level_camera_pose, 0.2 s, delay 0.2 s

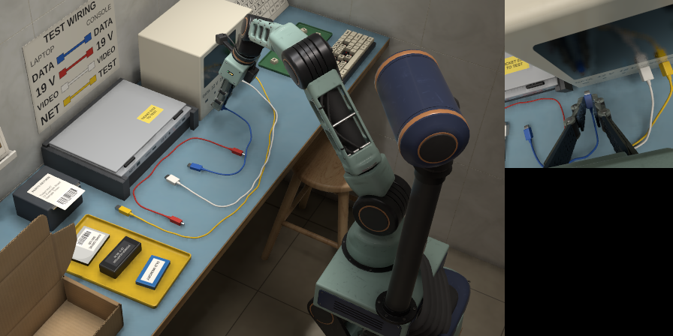R -37 1335 1723, -31 94 17, 48 0 87, 16. Base. Camera 1412, 2 68 74, 100 -4 0
R491834681469594517548500587016 B500500500

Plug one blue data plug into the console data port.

R490834681469593517548500587000
